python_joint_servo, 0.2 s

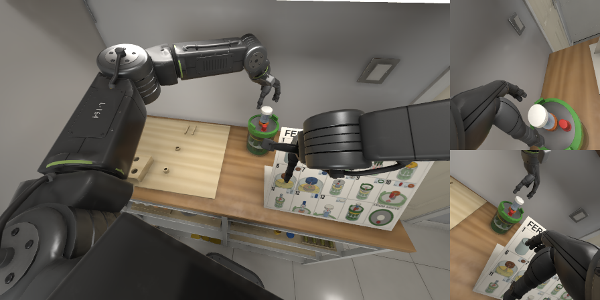R joints 135 22 -116 133 -101 68 -69, 402 -30 1105, 0 0 -100, 100 0 0, 81, tips 13 -10 103, 18 89 104, 3 90 105, -11 90 102, -24 88 86. L joints 105 31 -101 78 92 -53 19, 645 91 1114, 1 -1 -100, -86 51 -2, 73, tips 13 3 105, 20 -82 106, 5 -82 106, -8 -33 54, -18 -33 47. Torso joints 757. Base. Head 24 49. Camera 126 32 1423, 59 27 -76, 41 -91 0
right.servo_j([2.361, 0.390, -2.033, 2.317, -1.755, 1.183, -1.209])
right.gripper.move(0.081)
right.move_thumb(0.013, -0.010, 0.103)
right.move_index(0.018, 0.089, 0.104)
right.move_middle(0.003, 0.090, 0.105)
right.move_ring(-0.011, 0.090, 0.102)
right.move_little(-0.024, 0.088, 0.086)
left.servo_j([1.836, 0.541, -1.760, 1.367, 1.602, -0.927, 0.332])
left.gripper.move(0.073)
left.move_thumb(0.013, 0.003, 0.105)
left.move_index(0.020, -0.082, 0.106)
left.move_middle(0.005, -0.082, 0.106)
left.move_ring(-0.008, -0.033, 0.054)
left.move_little(-0.018, -0.033, 0.047)
torso.move(0.757)
base.move(0.000, 0.000, 0.000)
head.move(0.419, 0.860)

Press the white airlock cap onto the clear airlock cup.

right.servo_j([2.361, 0.388, -2.033, 2.317, -1.755, 1.184, -1.207])
left.servo_j([1.885, 0.686, -1.772, 1.509, 1.619, -0.947, 0.322])
left.gripper.move(0.081)
left.move_thumb(0.013, 0.010, 0.104)
left.move_index(0.020, -0.089, 0.104)
left.move_middle(0.005, -0.089, 0.106)
left.move_ring(-0.008, -0.034, 0.055)
left.move_little(-0.018, -0.033, 0.048)
